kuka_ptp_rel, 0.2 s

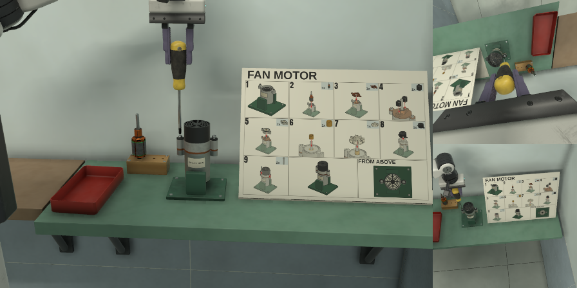R joints -12 107 75 83 74 106 101, 696 -289 304, 0 0 -100, -5 100 0, 33. Torso joints 626. Camera -285 -422 472, 94 5 -34, 6 -100 0

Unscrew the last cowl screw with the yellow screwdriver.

PTP_REL {A1 -0.25, A2 0.44, A3 0.64, A4 0.05, A5 -0.81, A6 -0.49, A7 24.80}
GRIP(23.6)
